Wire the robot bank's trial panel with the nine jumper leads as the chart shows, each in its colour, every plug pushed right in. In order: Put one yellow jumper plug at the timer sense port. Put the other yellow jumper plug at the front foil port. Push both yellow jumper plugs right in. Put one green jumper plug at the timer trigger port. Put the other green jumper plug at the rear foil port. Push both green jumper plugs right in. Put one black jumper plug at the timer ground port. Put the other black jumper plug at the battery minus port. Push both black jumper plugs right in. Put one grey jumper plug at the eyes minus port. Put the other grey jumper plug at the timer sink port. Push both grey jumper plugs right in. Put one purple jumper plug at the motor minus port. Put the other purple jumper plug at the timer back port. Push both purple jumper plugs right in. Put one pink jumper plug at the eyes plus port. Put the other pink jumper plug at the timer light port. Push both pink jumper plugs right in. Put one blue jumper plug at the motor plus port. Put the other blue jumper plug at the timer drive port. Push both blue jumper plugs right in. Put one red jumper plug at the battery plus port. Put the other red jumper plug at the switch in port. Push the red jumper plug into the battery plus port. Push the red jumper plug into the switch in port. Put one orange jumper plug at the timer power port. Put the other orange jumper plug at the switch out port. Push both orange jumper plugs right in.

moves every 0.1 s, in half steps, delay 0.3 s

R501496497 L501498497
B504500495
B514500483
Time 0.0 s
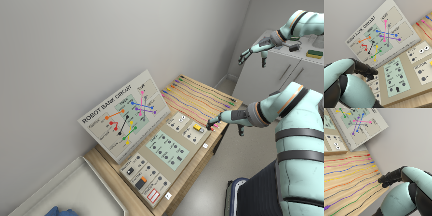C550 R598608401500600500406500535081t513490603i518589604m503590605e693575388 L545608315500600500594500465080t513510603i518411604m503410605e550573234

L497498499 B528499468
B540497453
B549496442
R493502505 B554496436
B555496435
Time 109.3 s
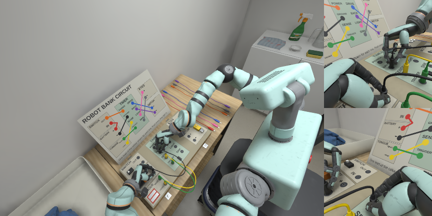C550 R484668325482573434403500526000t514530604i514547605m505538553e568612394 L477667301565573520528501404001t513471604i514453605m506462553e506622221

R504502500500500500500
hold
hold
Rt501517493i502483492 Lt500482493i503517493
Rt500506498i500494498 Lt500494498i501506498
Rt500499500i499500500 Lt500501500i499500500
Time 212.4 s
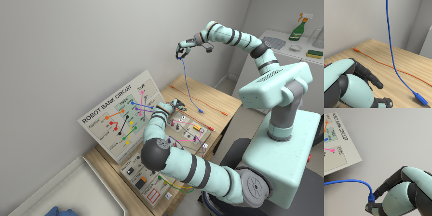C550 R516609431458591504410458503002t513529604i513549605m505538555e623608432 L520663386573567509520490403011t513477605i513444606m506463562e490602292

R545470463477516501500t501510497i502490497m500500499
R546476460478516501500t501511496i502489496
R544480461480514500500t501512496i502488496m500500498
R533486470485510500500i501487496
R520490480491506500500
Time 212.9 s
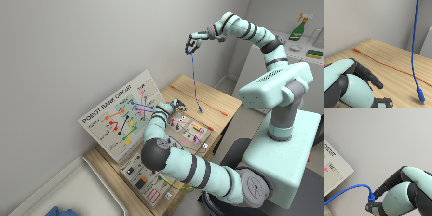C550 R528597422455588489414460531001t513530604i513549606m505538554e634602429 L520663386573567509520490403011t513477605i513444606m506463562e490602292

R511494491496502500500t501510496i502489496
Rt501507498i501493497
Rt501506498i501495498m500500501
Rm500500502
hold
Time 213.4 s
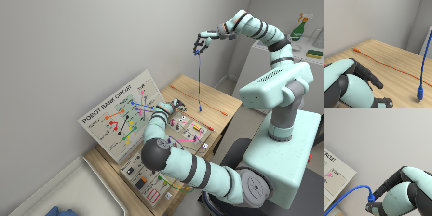C550 R536595416453586482417464543001t513529604i513548606m505538553e640600428 L520663386573567509521490403011t513477605i513444606m506463562e490602292

hold
L511502500500502500500
L522508506499506498500
L538516512498510495500
L550524515494514492500
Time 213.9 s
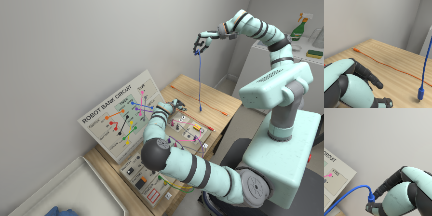C550 R536595416453586482417464543002t513529604i513549606m505538554e640600428 L520663386573567509521490403011t513477605i513444606m506463562e490602292

L558528518496516491500
L560528517496516491500
L553520512497512493500
R500496496 L542512506498506496500
L533506501501502497500
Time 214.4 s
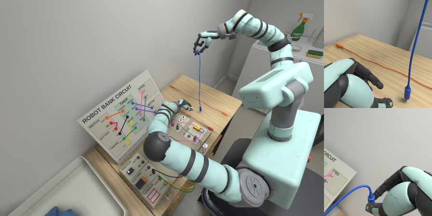C550 R535595416453586482417464543002t513529604i513549606m505538554e640600428 L533670390578563497508486401011t513477605i513444606m506463562e491608304

L527502497
L519500498e507496512
L511498500
L505498498
hold
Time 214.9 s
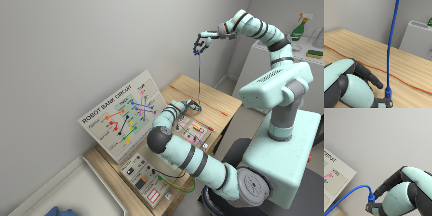C550 R535594416453586482417464543002t513529604i513549606m505538554e640600428 L542673392580560493503485401011t513477605i513444606m506463562e492610308

hold
hold
hold
hold
L499496498t500497500i500504500
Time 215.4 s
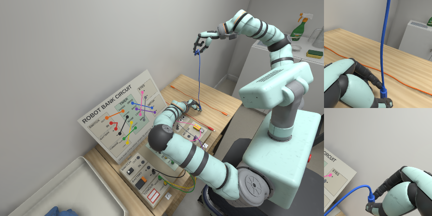C550 R535595416453586482417464543002t513529604i513549606m505538554e640600428 L544673392580560493503485401011t513477605i513444606m506463562e493609309

Lt500495500i500507500
Lt500495500i500507500
Lt500495500i501507500
Lt500495500i501507500
Lt500497499i501505498
Lt500493497i501509496m500500499
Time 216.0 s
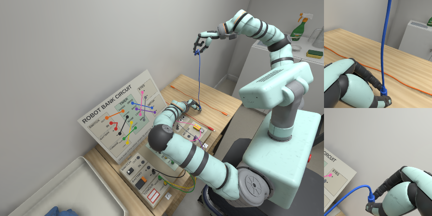C550 R535595416453586482417464543002t513529604i513549606m505538554e640600428 L543673392580560493503485401004t513473605i513450606m506463562e493609309

Lt501488495i502512494m500500497
Lt501486495i502512495
Lt501489497i501509497m500500497
Lt501493498i501506498m500500497
Lt501495499i501505499
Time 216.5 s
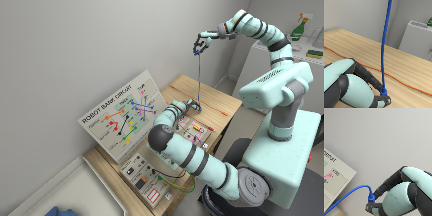C550 R535595416453586482417464543002t513529604i513549606m505538554e640600428 L543673392580560493503485401001t513472604i514453605m506463560e493609309

Lm500500497
L501496497i501506498
R499498492499500498500 L500488496
R494500485497500499500 L497476493501500502500
R485502476495498498500 L491460489
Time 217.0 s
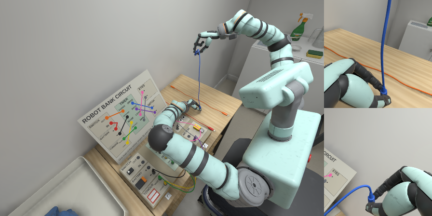C550 R535595416453586482417464543002t513529604i513549606m505538554e640600428 L543673392580560493503485401002t513472604i514452606m506463556e493609309

R480504469494494496500 L485448485501500502500
R474510466492494497500 L472438482502500504500
R471518464489494496500e471498499 L461434480504502505500
R472526466489492494500e471500499 L445436478504506505500t501493498
R474530470489492494500 L431442478502510505500t501492498i501507498
